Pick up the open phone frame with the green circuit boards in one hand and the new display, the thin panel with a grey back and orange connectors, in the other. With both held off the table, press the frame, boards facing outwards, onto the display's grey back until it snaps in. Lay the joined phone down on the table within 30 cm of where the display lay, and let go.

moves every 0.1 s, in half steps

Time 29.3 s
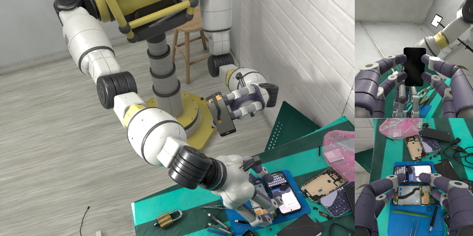C548 R534739373564576514522500403034t529466731i529526729m471568735r471429735e416695458 L507707435442449437424562520040t529533734i529467734m471467734r471537734e516792591

R500496500
R500480502
R497456504502500498500
R495422509507502493500
R490398517516502488500
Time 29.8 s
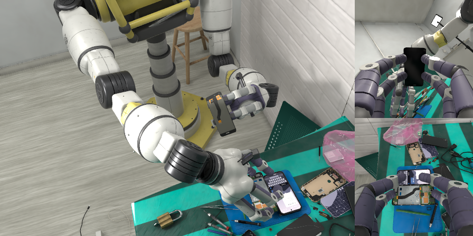C548 R533731374565574515522501402034t529467731i529526730m471568735r471429735e415693457 L507707435442449437424562520040t529533734i529467734m471467734r471537734e516792591

R482390526525504481500
R479392534534504474500
R475404537538506471500 L498500500
R472406541543504467500
R472412547543504465500
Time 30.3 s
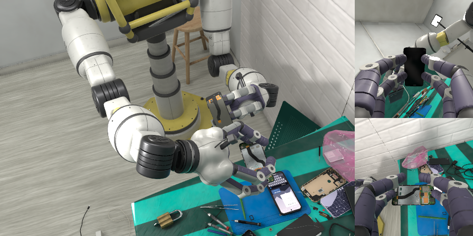C548 R528700384582550529518526405033t529467731i529526730m471568735r471429735e409702456 L507707435442449437424562520040t529533734i529467734m471467734r471537734e516792591

R469416550543504465500
R466424558545504466500t500499500
R463428566543502465500
R456438575541502467500
R452452574536500468500
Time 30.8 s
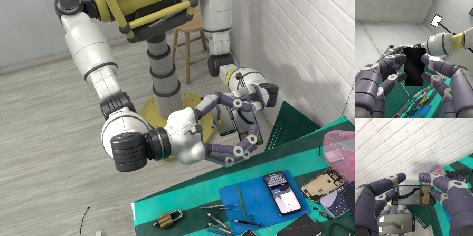C548 R519680400593515533521552417034t529466731i529526730m471568735r471429735e408728464 L507707435442449437424562520040t529533734i529467734m471467734r471537734e516792591

R453480568528498473500
R460504557521496481500
R472516541514496488500
R485516522509494491500
R495510509
